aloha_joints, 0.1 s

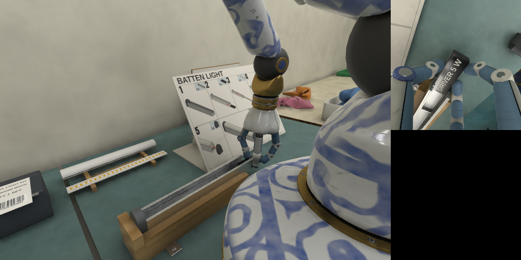R joints 25 45 -52 140 83 37 73, 163 -284 53, 6 -2 -100, -77 64 -6, 31, tips 0 -28 148, 16 13 145, -18 13 145. Torso joints 583. Base. Camera 218 228 351, 19 -90 -38, -98 -19 -5
[0.441, 0.788, -0.908, 2.443, 1.453, 0.647, 1.267, 0.22, 0.000, -0.028, 0.148, 0.016, 0.013, 0.145, -0.018, 0.013, 0.145, 0.583, 0.000, 0.000, 0.000]

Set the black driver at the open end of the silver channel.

[0.441, 0.788, -0.908, 2.443, 1.453, 0.647, 1.267, 0.24, 0.000, -0.030, 0.147, 0.018, 0.014, 0.145, -0.020, 0.014, 0.145, 0.583, 0.000, 0.000, 0.000]
